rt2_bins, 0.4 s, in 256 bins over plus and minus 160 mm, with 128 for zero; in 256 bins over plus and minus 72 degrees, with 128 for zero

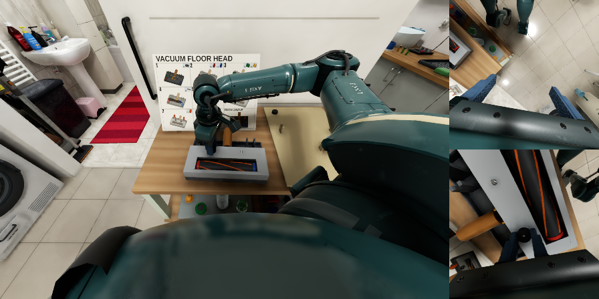R 406 -204 909, 1 -1 -100, -63 78 -1, 27. L 364 203 1162, 0 0 -100, 0 100 0, 110. Base. Head -34 49. Camera 94 -44 1295, 55 -37 -75, -57 -82 0

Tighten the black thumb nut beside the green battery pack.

0 128 128 128 129 128 50 213 128 128 128 128 128 128 0 128 128 128 128 128
